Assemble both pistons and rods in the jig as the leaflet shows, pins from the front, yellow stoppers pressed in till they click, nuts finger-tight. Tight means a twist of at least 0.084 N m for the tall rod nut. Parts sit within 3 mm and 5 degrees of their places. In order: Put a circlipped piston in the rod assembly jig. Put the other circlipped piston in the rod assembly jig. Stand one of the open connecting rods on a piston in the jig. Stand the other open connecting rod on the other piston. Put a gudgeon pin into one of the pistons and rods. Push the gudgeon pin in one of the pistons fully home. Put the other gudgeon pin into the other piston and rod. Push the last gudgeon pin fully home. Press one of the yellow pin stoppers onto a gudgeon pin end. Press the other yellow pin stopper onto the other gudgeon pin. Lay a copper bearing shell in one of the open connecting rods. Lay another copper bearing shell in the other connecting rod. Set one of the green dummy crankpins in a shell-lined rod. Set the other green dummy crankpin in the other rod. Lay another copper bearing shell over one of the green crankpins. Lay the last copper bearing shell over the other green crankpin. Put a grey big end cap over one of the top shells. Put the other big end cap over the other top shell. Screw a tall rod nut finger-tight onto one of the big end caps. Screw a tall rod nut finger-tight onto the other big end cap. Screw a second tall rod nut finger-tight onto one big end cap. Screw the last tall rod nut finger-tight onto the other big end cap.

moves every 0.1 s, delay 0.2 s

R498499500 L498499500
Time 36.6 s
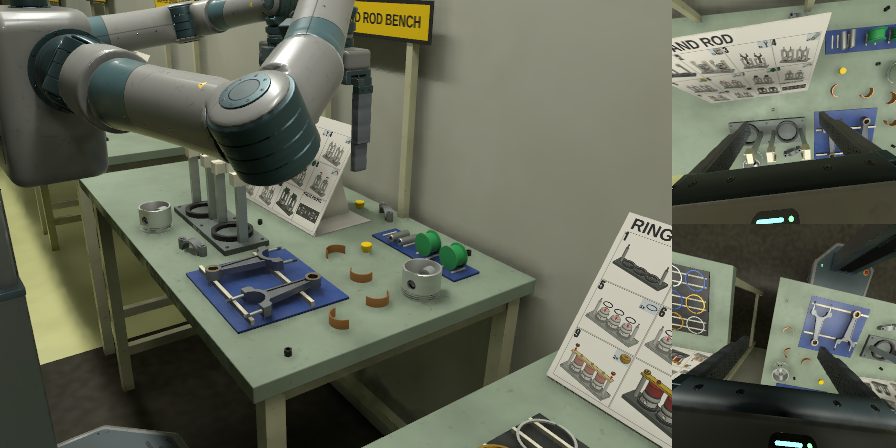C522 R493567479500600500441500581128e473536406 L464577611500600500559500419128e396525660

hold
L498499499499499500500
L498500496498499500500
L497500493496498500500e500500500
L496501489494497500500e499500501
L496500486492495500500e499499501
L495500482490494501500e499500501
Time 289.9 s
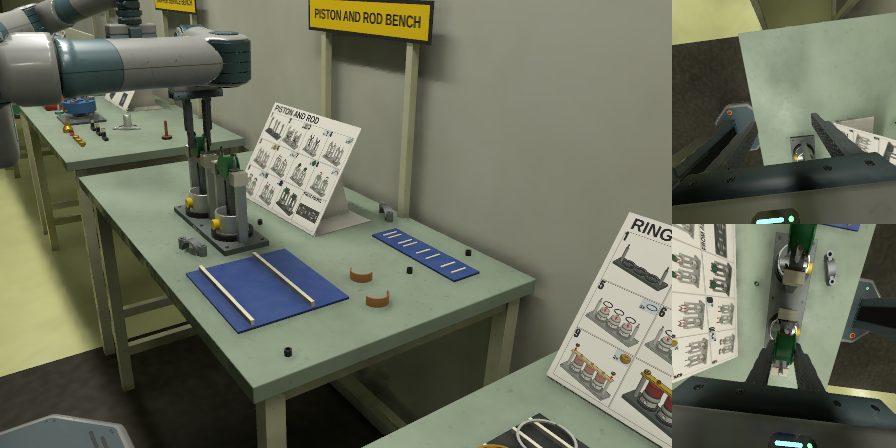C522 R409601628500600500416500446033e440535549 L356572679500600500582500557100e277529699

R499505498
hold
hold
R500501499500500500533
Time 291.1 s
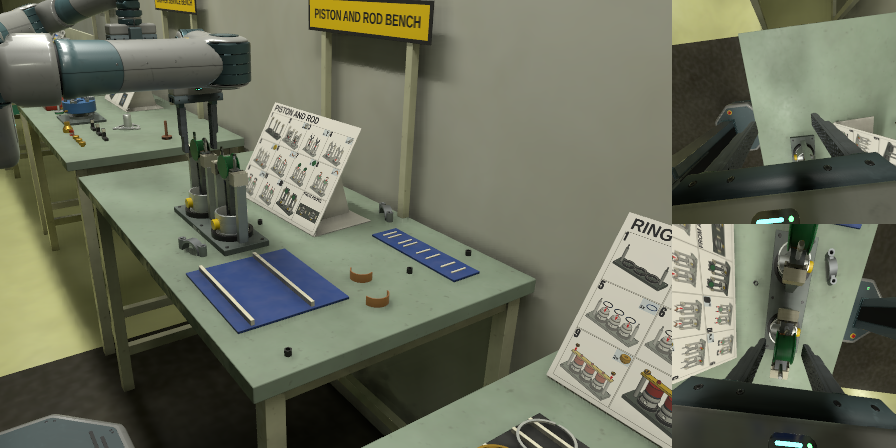C522 R409602628500600500416500446066e440535549 L356572679500600500582500557100e277529699

R527457471500504500500
R541460459500508500500
R553468447500511500500e525483444
R560475441500514500500e525486437
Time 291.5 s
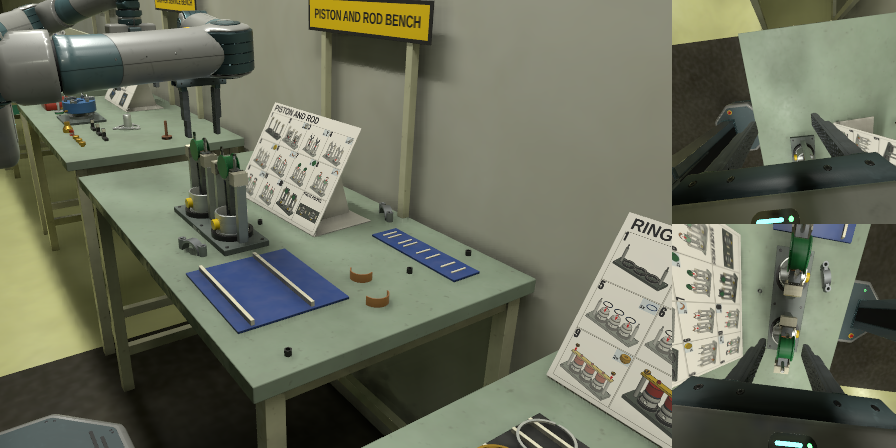C522 R415590622500600500414500449066e444529541 L355572680500600500582500557100e277529699

R562481438499516500500
R563485437499517500500
R563488437499518500500
R564493437500519500500
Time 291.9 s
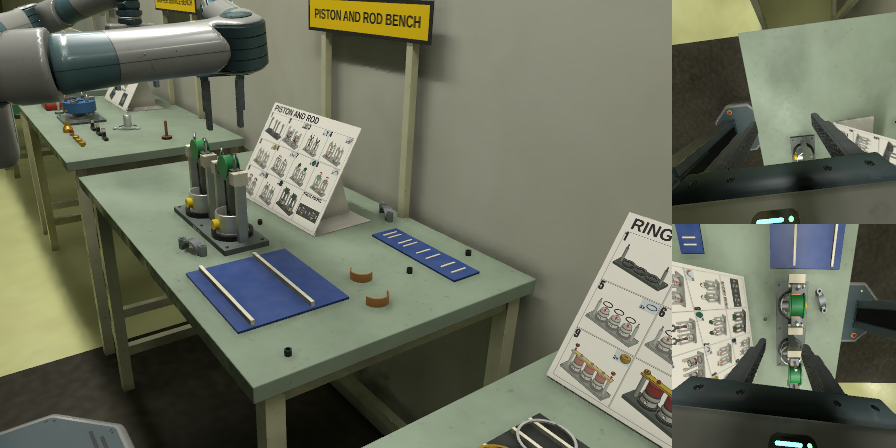C522 R434583604500600500407500463066e452525521 L356572679500600500582500557100e277529699

R564501436500520500500e510504437
R564508436500521500500e507507440
R563517437499522499500e504510444
R562524438499522499500e501513446
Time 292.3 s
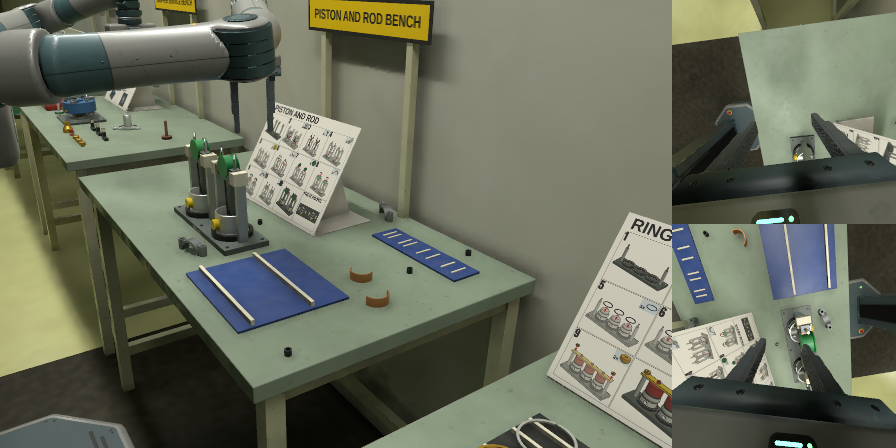C522 R454583586499600500401500483066e456526501 L356572679500600500582500557100e276529699

R560532441499522499500
R558538443500522500500
R556543445500521500500
R555548445500520499500
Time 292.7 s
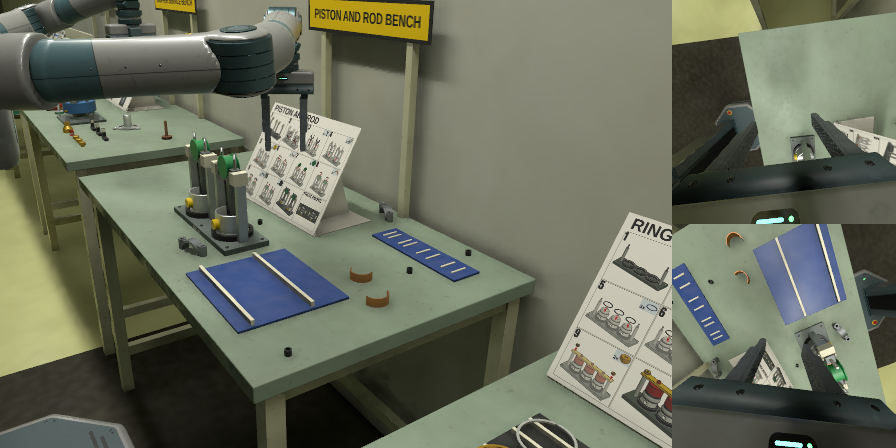C522 R473591569500600500400500506066e456531485 L356572679500600500582500557100e277530699

R554550446500519499500e496522471
R553550447500518499500
R551549449500517499500
R549549451500515499500
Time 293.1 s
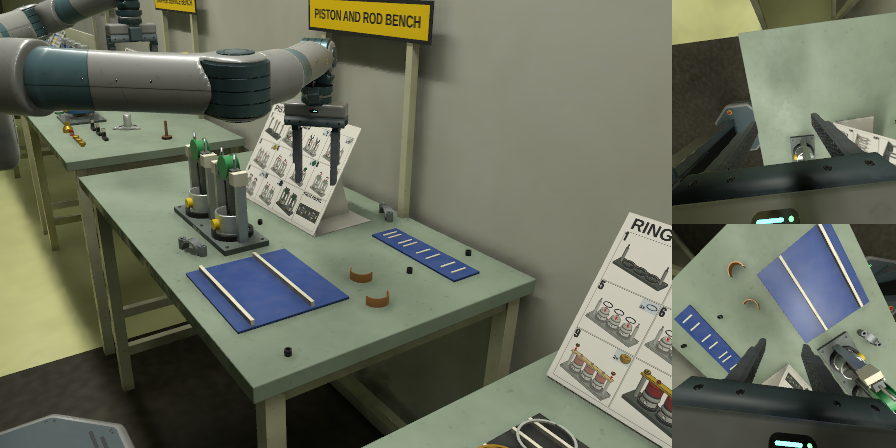C522 R488604555499600500403499524066e456536477 L356572679500600500582500557100e277530699

R543547457500513499500
R536545463500510499500
R527542472500507499500
R519539480500505499500
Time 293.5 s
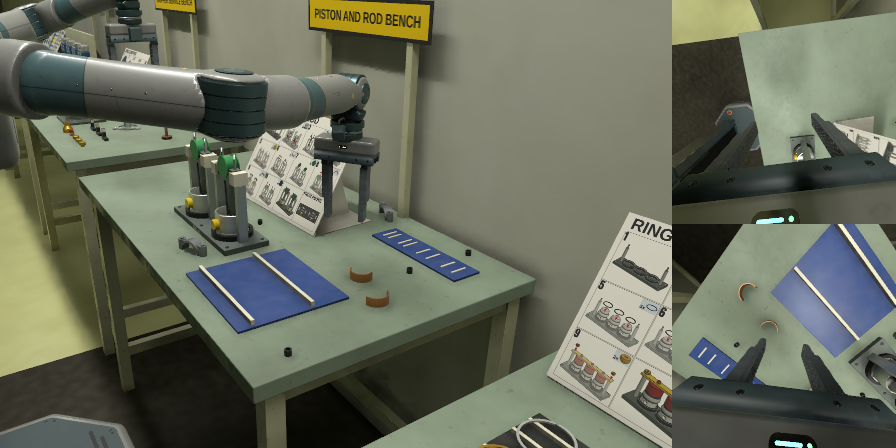C522 R505621539499600500409499541066e454544471 L356572679500600500582500557100e277530699

R511533488
R505526494
R502517497
hold
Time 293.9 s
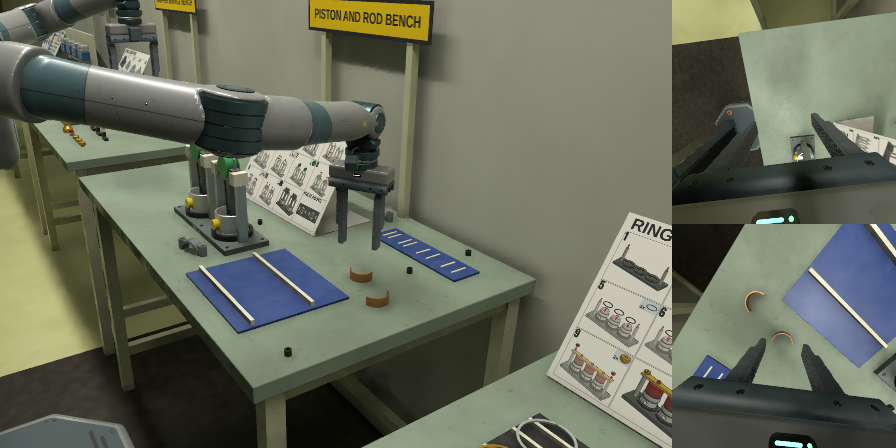C522 R509631534499600500410499544066e454549471 L356572679500600500582500557100e277530699

hold
hold
hold
hold
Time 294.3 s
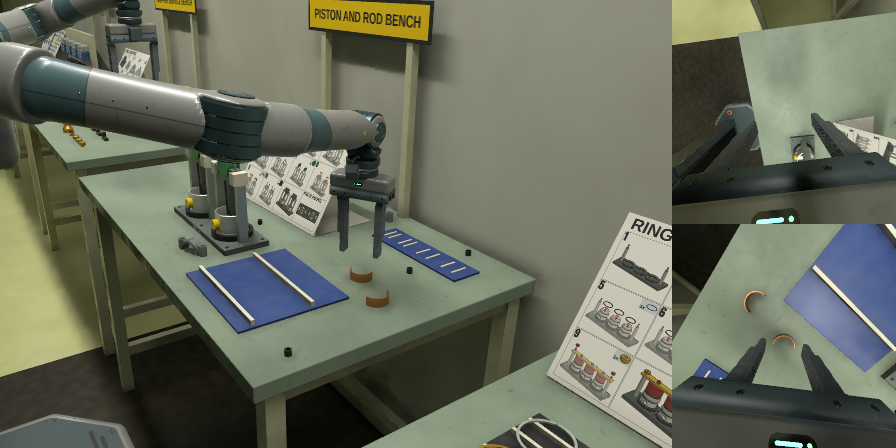C522 R510635534500600500411500545066e454551472 L356572679500600500582500557100e277530699

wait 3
R498507500e501502506
R498516499500499500500e500504506
R498526499e500510509
R499530499
R499528500
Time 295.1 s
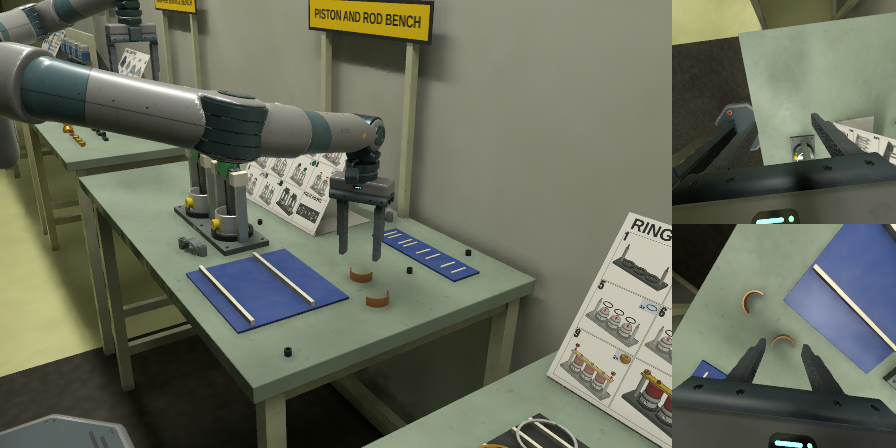C522 R510638534500600500410500544066e454552472 L356572679500600500582500557100e277529699

R499523500
R499514499
hold
hold
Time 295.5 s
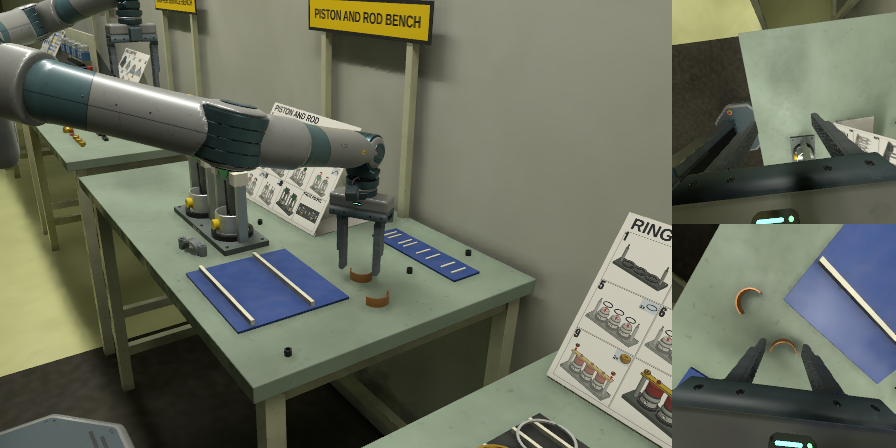C522 R510646534499600500410500544066e453555474 L356572679500600500582500557100e277529699

hold
hold
R499499499500500500460
R499499499500500500460
R499499499500500500460
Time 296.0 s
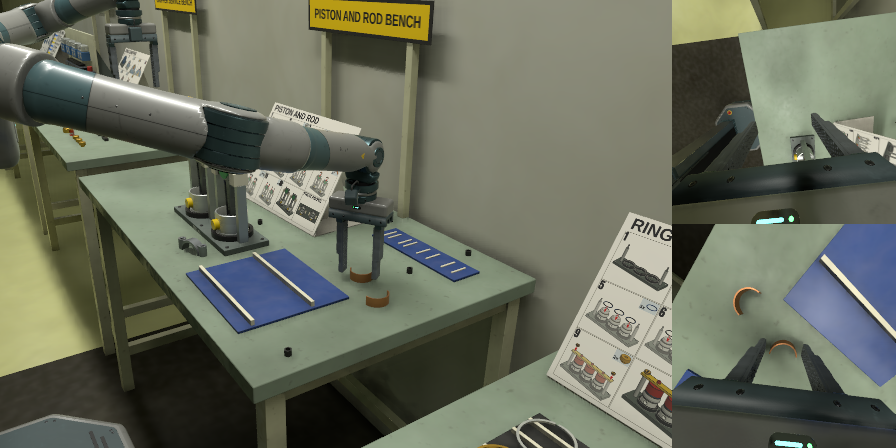C522 R510647534500600500410500544066e453556474 L356572679500600500582500557100e277529699

R499499499500500499490
R499499500500500499490
R499499500500500500490
hold
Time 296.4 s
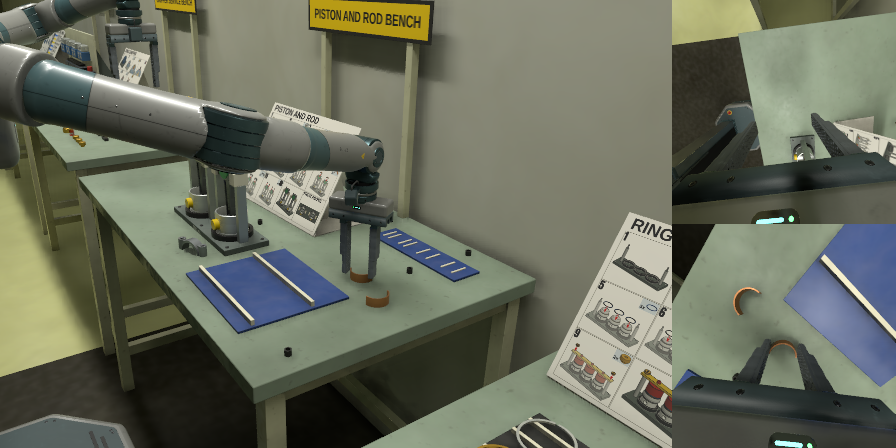C522 R510647534500600500410500544049e453556474 L356572679500600500582500557100e277529699

hold
hold
hold
R499499499
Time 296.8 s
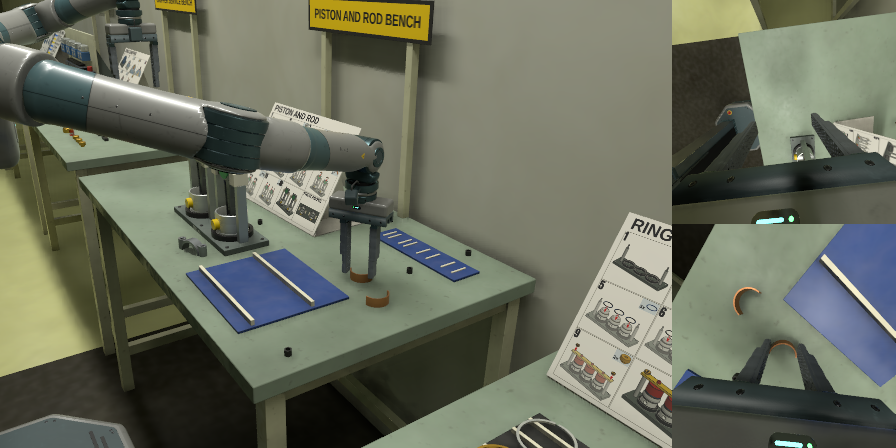C522 R510647534500600500410500544049e453556474 L356572679500600500582500557100e277529699

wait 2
R499490499
R499480499
R499470499
R499465499
R499467499
R499472500
